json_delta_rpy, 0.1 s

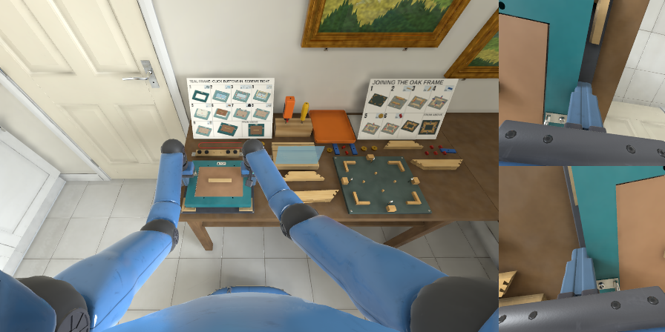R 591 -17 43, 0 -2 -100, -1 100 -2, 0. L 587 273 46, 0 2 -100, -1 100 2, 0. Base. Head 0 55. Camera 104 1 858, 57 0 -82, 0 -100 0

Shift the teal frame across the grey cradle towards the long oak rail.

{"right": {"position": {"x": -9.2, "y": -13.9, "z": 0.1}}, "left": {"position": {"x": -9.8, "y": -13.9, "z": 0.1}}}
